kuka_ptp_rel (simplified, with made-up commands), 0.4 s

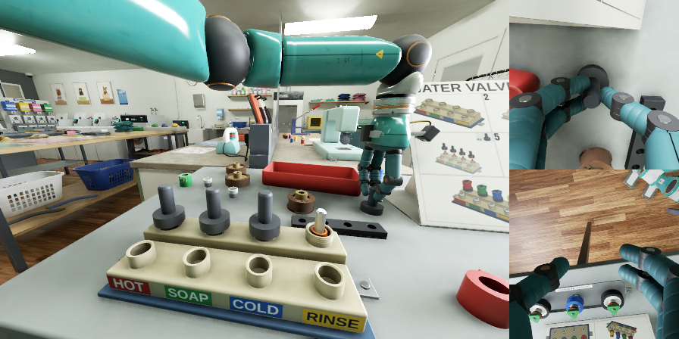R joints 102 89 -65 116 115 -101 -68, 361 -292 242, 1 0 -100, -52 86 0, 49, tips 0 -34 146, 12 33 147, -12 33 147. L joints 88 39 -69 65 -92 90 -98, 573 133 46, 0 -2 -100, -79 -61 1, 9, tips 0 13 145, 12 -12 146, -12 -13 146. Torso joints 483. Base. Camera 172 68 186, 66 70 -28, 73 -68 0

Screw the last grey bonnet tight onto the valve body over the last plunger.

R: GRIP(50.0)
L: PTP_REL {A1 2.05, A2 0.29, A3 0.59, A4 -0.41, A5 1.10, A6 2.48, A7 5.94}
L: GRIP(0.0)
L: SET_thumb({thumb_x 0.0, thumb_y 1.1, thumb_z -0.5})
L: SET_middle({middle_x 0.0, middle_y 0.7, middle_z -0.4})
